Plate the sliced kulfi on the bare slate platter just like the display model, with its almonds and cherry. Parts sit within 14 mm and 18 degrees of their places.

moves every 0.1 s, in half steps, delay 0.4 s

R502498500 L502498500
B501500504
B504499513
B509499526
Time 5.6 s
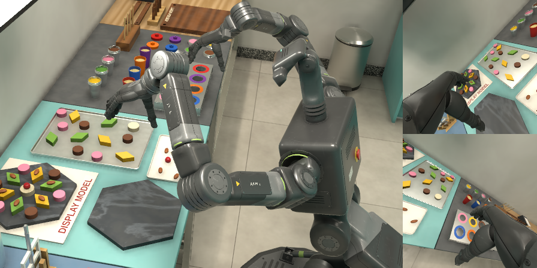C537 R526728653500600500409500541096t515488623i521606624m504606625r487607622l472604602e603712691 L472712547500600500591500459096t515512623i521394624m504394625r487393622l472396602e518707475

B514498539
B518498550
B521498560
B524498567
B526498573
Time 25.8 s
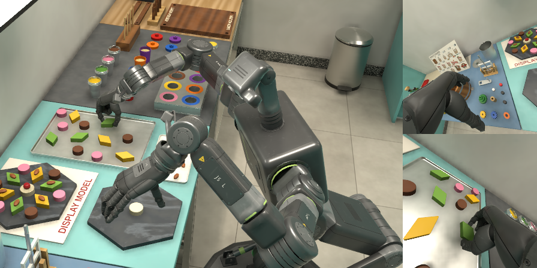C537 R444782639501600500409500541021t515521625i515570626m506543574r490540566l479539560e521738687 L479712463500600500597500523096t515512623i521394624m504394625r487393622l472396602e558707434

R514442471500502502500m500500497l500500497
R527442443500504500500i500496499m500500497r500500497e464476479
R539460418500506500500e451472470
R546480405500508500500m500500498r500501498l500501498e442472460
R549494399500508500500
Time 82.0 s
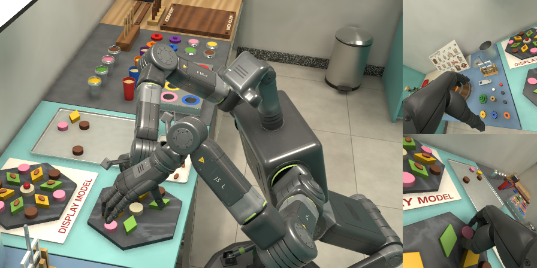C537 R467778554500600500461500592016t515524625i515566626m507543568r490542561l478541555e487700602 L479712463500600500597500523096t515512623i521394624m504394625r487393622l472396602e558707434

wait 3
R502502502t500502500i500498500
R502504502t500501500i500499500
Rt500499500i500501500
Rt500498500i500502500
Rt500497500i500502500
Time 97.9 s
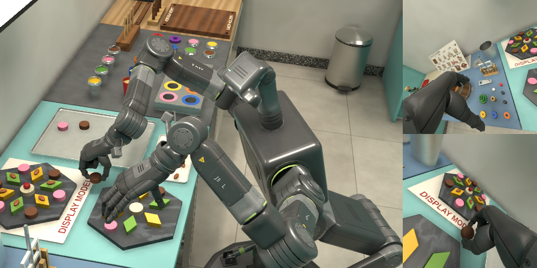C537 R445770549500600500401500512018t515523624i515569625m506544568r490541561l478540555e483706624 L479712463500600500597500523096t515512623i521394624m504394625r487393622l472396602e558707434

R502516500
hold
R502500502
hold
hold
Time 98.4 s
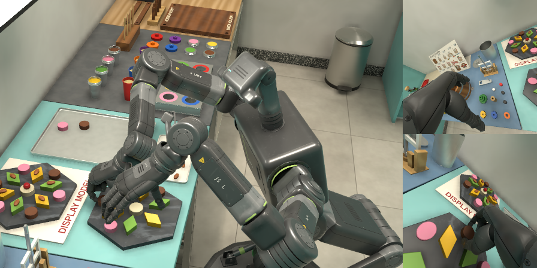C537 R451777535501600500401501512018t515523624i515569625m506544568r490541561l478540555e481710610 L479712463500600500597500523096t515512623i521394624m504394625r487393622l472396602e558707434

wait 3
R499496504
hold
hold
R502498502
hold
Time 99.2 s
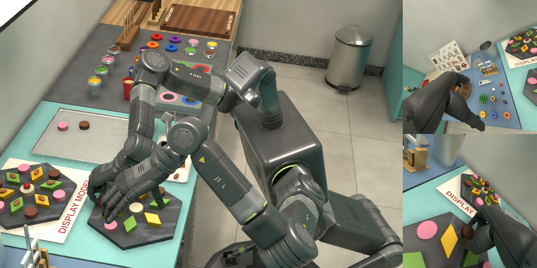C537 R451778535501600500401501512018t515523624i515569625m506544568r490541561l478540555e481710610 L479712463500600500597500523096t515512623i521394624m504394625r487393622l472396602e558707434

hold
R502502502t500502500i501498500
R502504502t500501500i500499500
Rt500499500i500501500
Rt500498500i500502500
R502498502t500497500i500503500
R502496502t500497500i500503500
R502478502t500493500i500508500m500500502r500500502l500500501
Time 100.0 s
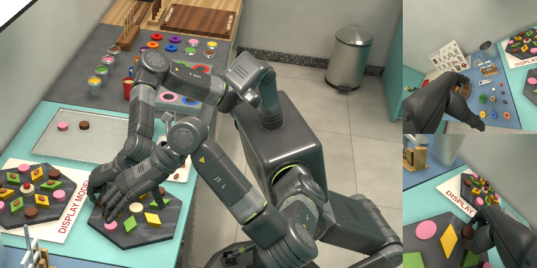C537 R451779536501600500401501512019t515523624i515569625m506544568r490541561l478540555e481711610 L479712463500600500597500523096t515512623i521394624m504394625r487393622l472396602e558707434

R497460508m500500504l500499503
R486452534m500500504
R472458565i500502500m500500503r500500502l501499503
R458472590m500500502r500500502
R453488599r500500502
